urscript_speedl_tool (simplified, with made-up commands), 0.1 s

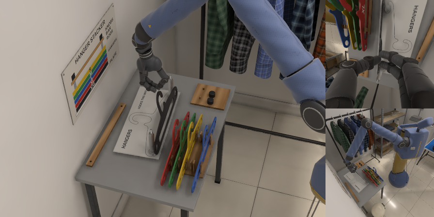R -77 1493 1635, 20 98 -5, -95 21 23, 0, tips 0 -8 169, 15 9 173, -15 9 173. Base. Camera 2504, -2 71 71, 100 3 0

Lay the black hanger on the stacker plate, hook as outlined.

speedl(in_tool([0.006, 0.013, 0.008, 0.00, 0.00, 0.00]), a=5)
rq_move(246)
set_thumb([0.000, -0.052, 0.043])
set_index([0.000, 0.012, 0.012])
set_middle([0.000, 0.011, 0.013])
set_base([0.000, 0.000, 0.00])
